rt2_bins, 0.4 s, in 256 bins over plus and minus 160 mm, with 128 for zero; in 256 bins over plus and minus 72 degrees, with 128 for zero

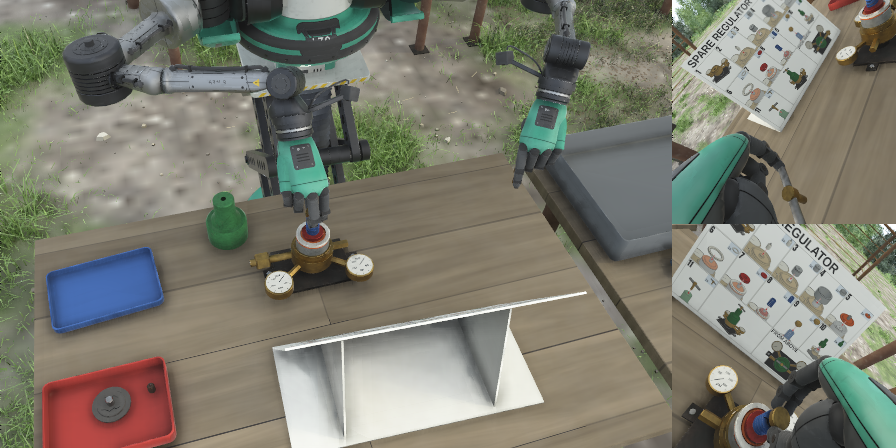R 527 -125 163, -1 1 -100, 100 0 -1, 16, tips 15 31 125, 24 62 126, 6 62 125, -10 42 56, -22 41 51. L 504 288 142, -1 0 -100, -82 58 1, 43, tips 15 -8 125, 15 -85 125, 6 -45 63, -10 -43 56, -22 -42 51. Base. Camera 1217 -322 982, -61 21 -76, 29 96 4

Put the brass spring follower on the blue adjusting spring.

0 128 128 120 128 128 128 251 128 128 128 128 128 128 128 128 128 128 128 128 128 128 128 128 128 128 128 128 128 182 128 128 128 128 128 128 128 128 128 128 128 128 128 128 128 128 128 128
